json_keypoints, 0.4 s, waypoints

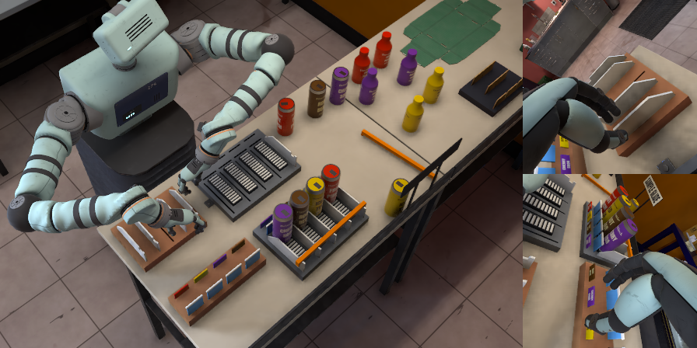R 552 -179 183, 0 0 -100, 52 85 0, 46, tips 13 10 104, 20 68 105, 5 69 105. L 424 -61 125, -3 0 -100, 2 100 0, 19, tips 12 -24 104, 20 -55 105, 5 -55 105. Base. Camera 1225 -535 1511, -42 38 -82, 68 74 0
{"right": {"points": [552.0, -178.9, 302.7, 534.4, -206.9, 182.7, 569.0, -150.2, 182.8], "thumb": [12.5, 9.7, 104.5], "index": [19.7, 68.3, 105.1], "middle": [5.4, 69.2, 104.9]}, "left": {"points": [427.3, -61.2, 245.3, 424.3, -42.1, 125.3, 423.7, -80.8, 125.3], "thumb": [12.3, -23.7, 103.9], "index": [19.6, -54.9, 105.1], "middle": [5.1, -55.3, 104.7]}, "base": [0.0, 0.0, 0.000]}

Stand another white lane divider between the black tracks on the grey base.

{"right": {"points": [552.2, -179.9, 302.2, 534.5, -207.8, 182.1, 569.2, -151.0, 182.2], "thumb": [12.1, 9.4, 104.5], "index": [19.7, 68.1, 105.1], "middle": [5.3, 69.7, 104.9]}, "left": {"points": [417.6, -133.0, 222.6, 417.1, -113.8, 102.6, 417.0, -152.4, 102.6], "thumb": [12.4, -23.5, 104.0]}, "base": [0.0, -0.1, 0.000]}
